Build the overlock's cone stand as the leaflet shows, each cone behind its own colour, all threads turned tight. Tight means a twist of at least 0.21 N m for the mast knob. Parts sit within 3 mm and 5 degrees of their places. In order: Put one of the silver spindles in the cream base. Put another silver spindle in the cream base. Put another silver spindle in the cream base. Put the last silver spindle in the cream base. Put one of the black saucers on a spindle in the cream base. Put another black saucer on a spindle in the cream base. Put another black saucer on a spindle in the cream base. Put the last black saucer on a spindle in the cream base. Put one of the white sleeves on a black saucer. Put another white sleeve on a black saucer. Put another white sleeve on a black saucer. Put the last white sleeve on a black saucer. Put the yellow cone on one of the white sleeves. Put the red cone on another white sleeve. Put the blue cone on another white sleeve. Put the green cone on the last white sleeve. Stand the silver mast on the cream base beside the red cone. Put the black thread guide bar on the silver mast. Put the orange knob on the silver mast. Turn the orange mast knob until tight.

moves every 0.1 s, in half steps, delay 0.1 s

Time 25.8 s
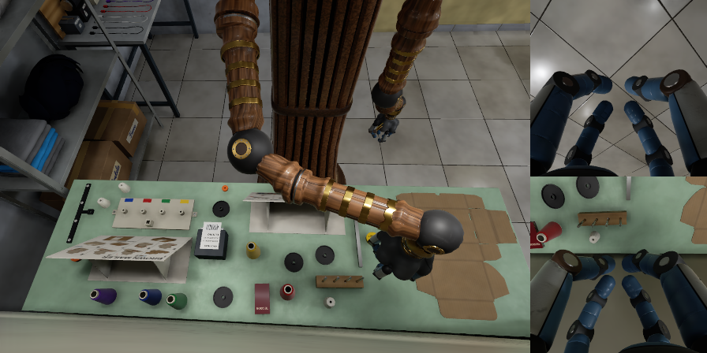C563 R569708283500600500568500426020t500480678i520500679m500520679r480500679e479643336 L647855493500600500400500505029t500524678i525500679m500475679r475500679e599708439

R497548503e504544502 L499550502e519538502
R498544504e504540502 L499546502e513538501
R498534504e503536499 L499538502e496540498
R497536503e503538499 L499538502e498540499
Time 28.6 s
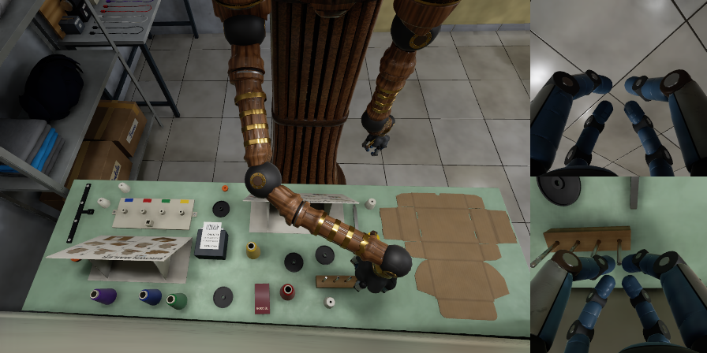C563 R570770282499600500568501426020t500480678i520500679m500520679r480500679e485689340 L647891493500600500400500505029t500524678i525500679m500475679r475500679e599746439

R497540501
R497532501
R499516502
hold
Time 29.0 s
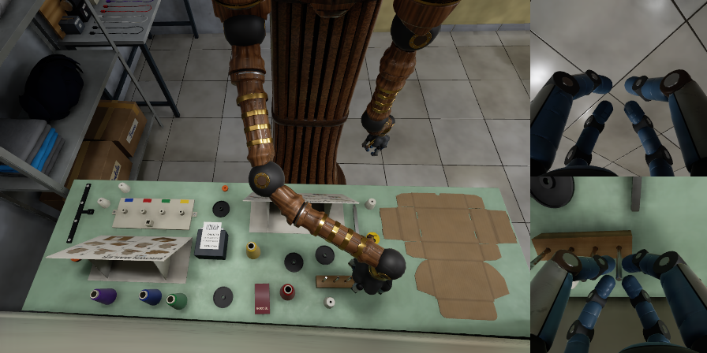C563 R570777281500600500568500426020t500480678i520500679m500520679r480500679e487692342 L647891493500600500400500505029t500524678i525500679m500475679r475500679e599746439

hold
hold
Rt500502501i497500500m500497500r503500500
Rt500504501i495500500m500495500r505500500
Rt500505500m500494500
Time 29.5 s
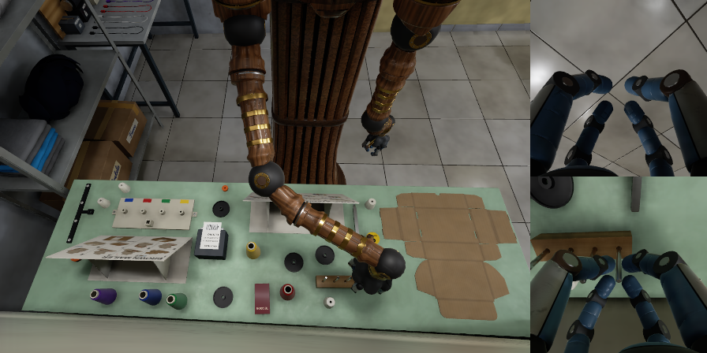C563 R570777282500600500568500426020t500481679i520500679m500520679r480500679e487692342 L647891493500600500400500505029t500524678i525500679m500475679r475500679e599746439

Rt500506500i494500500m500494500r506500500
Rt500506500i494500500m500494500r506500500
Rt500505500i494500500m500494500r506500500
Rt500506499i494500499m500493499r506500499
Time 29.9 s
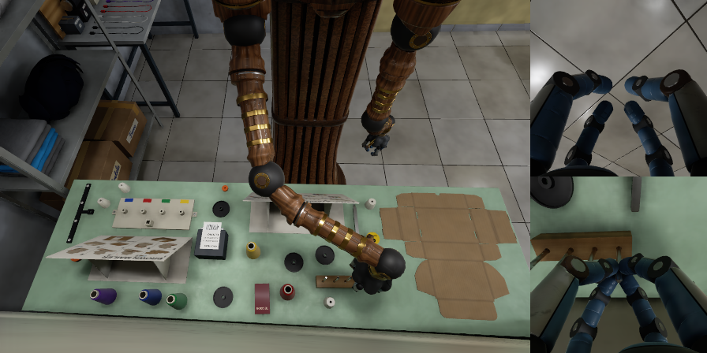C563 R570777282500600500568500426006t500487680i513500680m500513680r487500680e487692342 L647891493500600500400500505029t500524678i525500679m500475679r475500679e599746439

Rt500506497i492500496m500492496r508500496
Rt500515491i479500486m500479486r521500486
Rt500523484i467500475m500467474r532500475
R499494502t500525482i464500472m500463471r535500472
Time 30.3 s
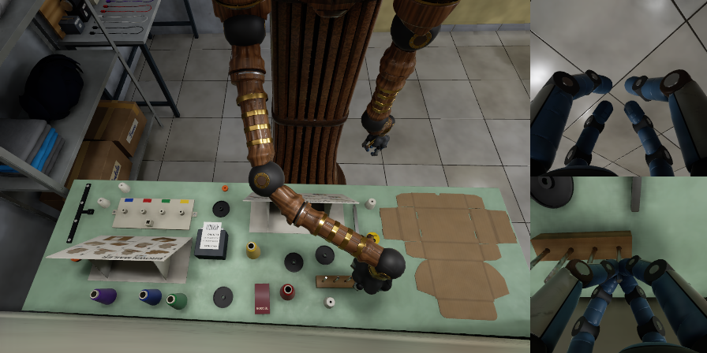C563 R570777282500600500568500426002t500490679i511500679m500511680r489500679e487692342 L647891493500600500400500505029t500524678i525500679m500475679r475500679e599746439

R499472502
R497446503m500464472r534500474
R497420503i465501473e485470480
R496400500e484460476
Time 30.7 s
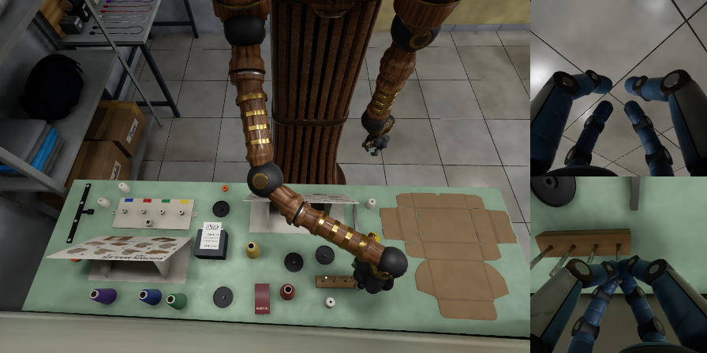C563 R571769282500600499568500426001t500490679i510499679m500511679r490500679e483689340 L647891493500600500400500505029t500524678i525500679m500475679r475500679e599747439

R490392502e484460478
R479394508e473466482
R451414518e448482488
R423438525e424500499
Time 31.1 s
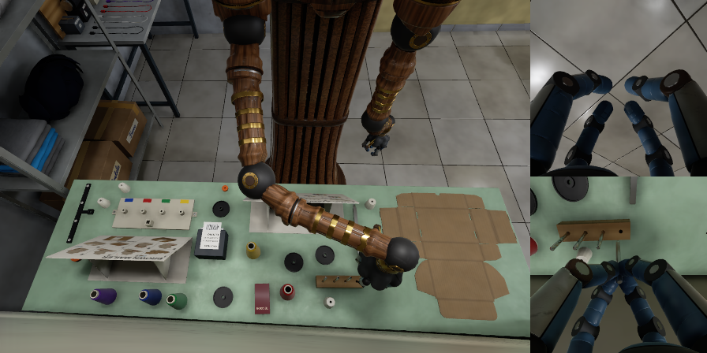C563 R567746283500600499568499426001t500490679i510500679m500511679r490500679e475682336 L647891493500600500400500505029t500524678i525500679m500475679r475500679e599747439

R403466532e410514511
R393488534e407526523
R393500536e405524526
R393502534e396498522
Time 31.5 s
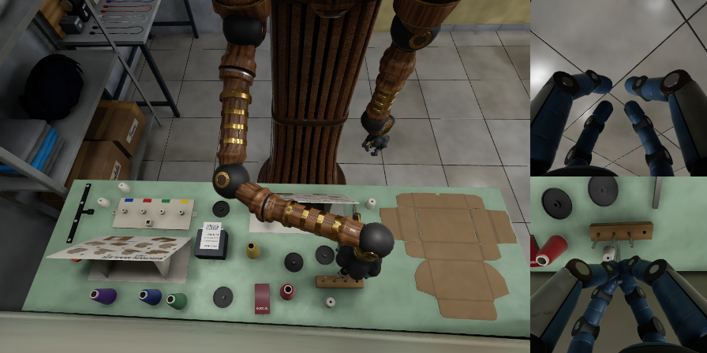C563 R546740289501600498568498426001t500490679i510500679m500511679r490500679e453687341 L647891493500600500400500505029t500524678i525500679m500475679r475500679e599747439

R393504536504500502500e397494527
R393504536e398488529
R393504536e398482534
R391502535e403490542
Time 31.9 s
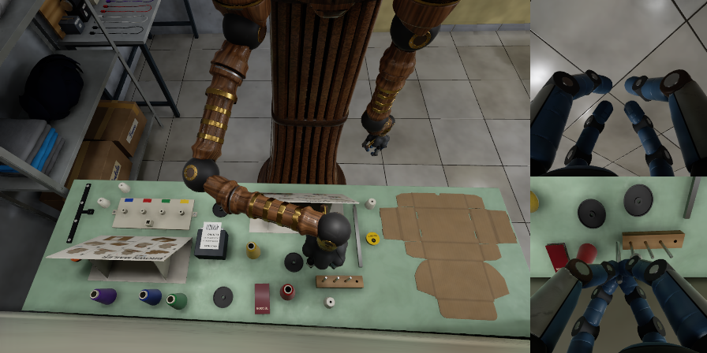C563 R523741296500600498568499426001t500490679i510500679m500511679r490500679e429685348 L647891493500600500400500505029t500524678i525500679m500475679r475500679e599746439

R393504536e411504553
R393506536e417510560
R393504534e420506563
R393504534e415482559
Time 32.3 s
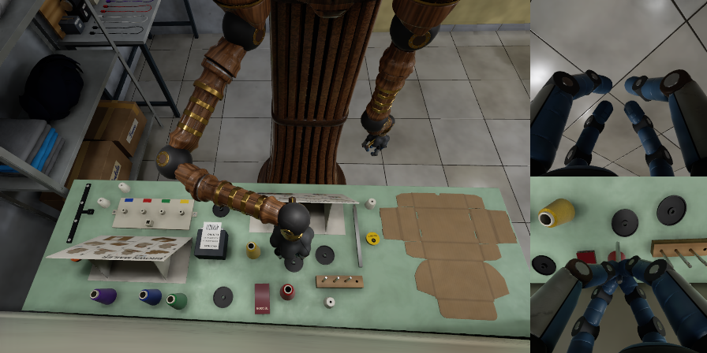C563 R499742303500600499568499426001t500490679i510500679m500511679r490500679e410686361 L647891493500600500400500505029t500524678i525500679m500475679r475500679e599747439

R393504534t500523484i465502473m501464472e411462557
R393502534e421472566
R395502535e430488574
R395504535e437492579
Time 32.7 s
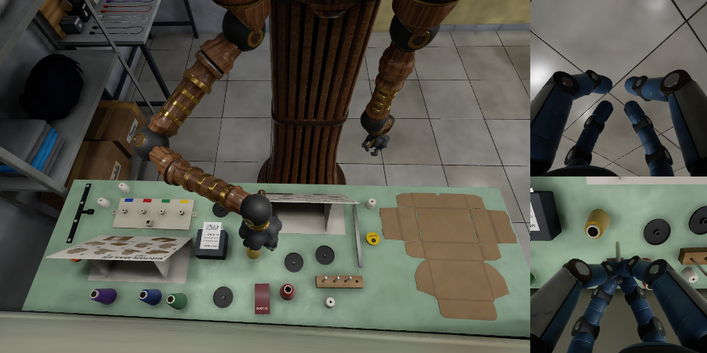C563 R476743310500600499568499426001t500490679i511500679m500511679r490500679e391681376 L647891493500600500400500505029t500524678i525500679m500475679r475500679e599747439

R395506535e442492582
R398504534e449490582
R398506534e453488582
R398508534e457488582
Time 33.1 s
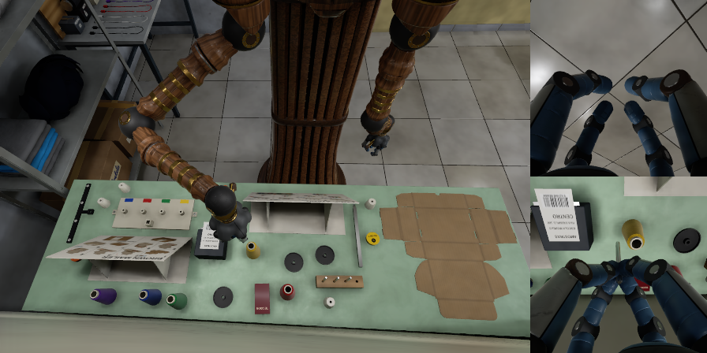C563 R452744318500600499568499426001t500490679i511500679m500511679r490500679e379679396 L647891493500600500400500505029t500524678i525500679m500475679r475500679e599746439

R398508534r533501475e462486582
R398506534e466484581
R398504534e472484579
R398506534e477486577
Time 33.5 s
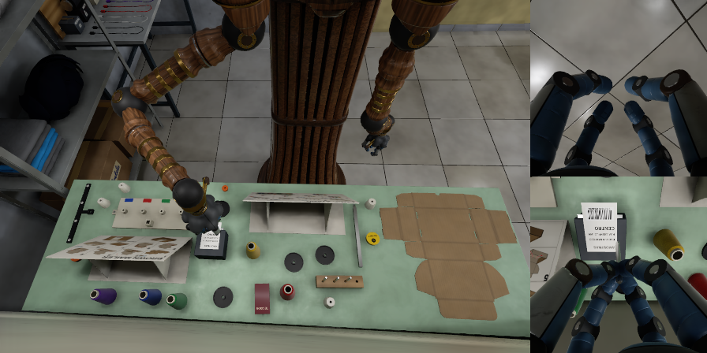C563 R432746324500600500568499426001t500491679i511500679m500511679r490500679e373677410 L647891493500600500400500506029t500524678i525500679m500475679r475500679e599746439

R398506534e480484574
R398506534e484484572
R400506535m502463471e488484567
R398506534e490484561
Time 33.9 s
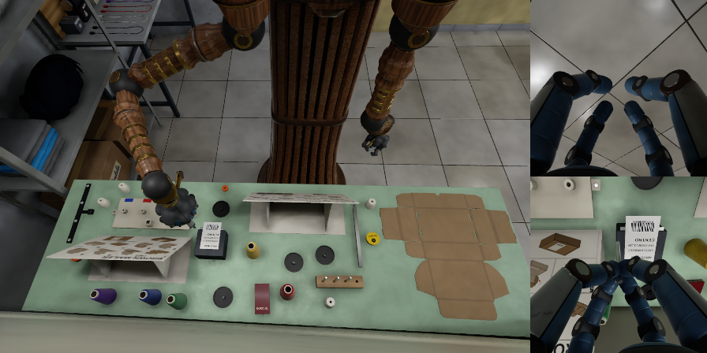C563 R408748331500600500568500426001t500491679i511500679m500511679r490500679e368674427 L647891493500600500400500505029t500524678i525500679m500475679r475500679e599746439

R398506534e493484556
R398506534e495484552
R398506534e495482546
R398506534
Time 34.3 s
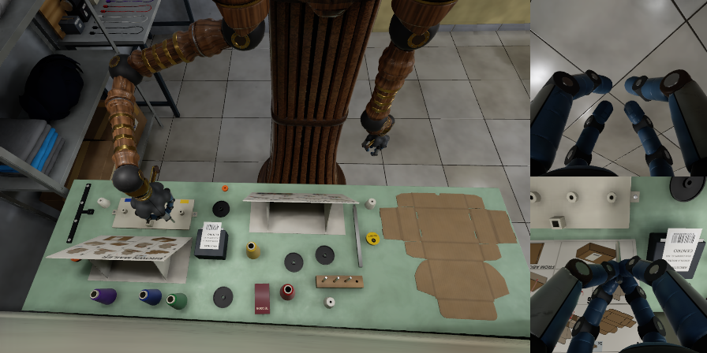C563 R382751339500600500568500426001t500491679i511500679m500511679r490500679e366669443 L647891493500600500400500505029t500524678i525500679m500475679r475500679e599746439

R398506534
R398506534
R400506535
R400506535e498486519
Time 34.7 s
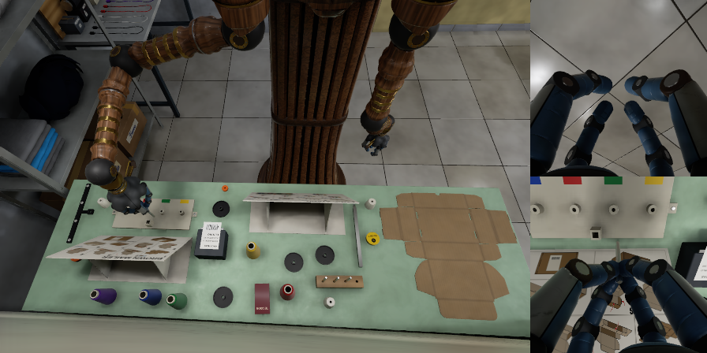C563 R359753346501600500568500426001t500491679i511500679m500511679r490500679e367668450 L647891493500600500400500506029t500524678i525500679m500475679r475500679e599746439

R398506534e497484512
R399506532e498490505
R400506533e497494501
R400510533e498498495
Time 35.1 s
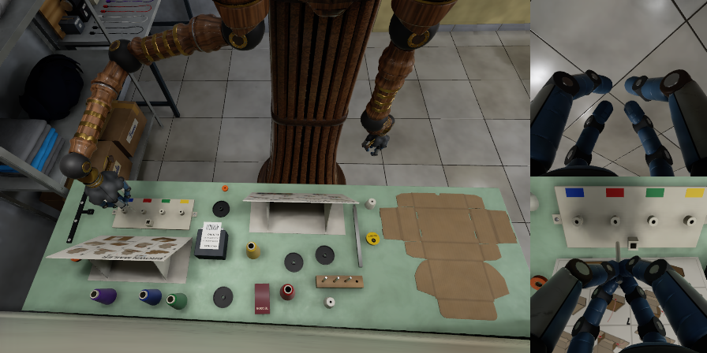C563 R338754353501600500568499426001t500491679i511500679m500511679r490500679e366666451 L647891493500600500400500505029t500524678i525500679m500475679r475500679e599746439

R414528528e500508485
R433546523e503518479
R461548514
R487538505
